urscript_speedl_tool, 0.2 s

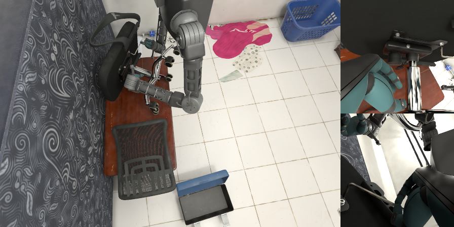R -198 1110 924, -85 -53 3, 40 -68 -61, 0, tips 17 38 106, 19 51 109, 7 45 63, -10 43 56. L -190 1143 675, 53 62 58, 82 -55 -17, 22, tips 15 -29 124, 21 -66 126, 4 -66 125, -12 -66 122. Base. Camera 1839, 1 94 34, 100 -1 0

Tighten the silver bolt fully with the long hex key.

speedl(in_tool([0.002, 0.050, 0.025, -0.02, 0.32, -0.51]), a=5) # right
rq_move(255) # right
set_thumb([0.000, 0.000, 0.000]) # right
set_index([0.000, 0.000, 0.000]) # right
set_middle([0.000, 0.000, 0.000]) # right
set_ring([0.000, 0.000, 0.000]) # right
speedl(in_tool([0.000, 0.000, 0.000, 0.00, 0.00, 0.00]), a=5) # left
rq_move(196) # left
set_thumb([0.000, 0.000, 0.000]) # left
set_index([0.000, 0.000, 0.000]) # left
set_middle([0.000, 0.000, 0.000]) # left
set_ring([0.000, 0.000, 0.000]) # left
set_base([0.000, 0.000, 0.00])
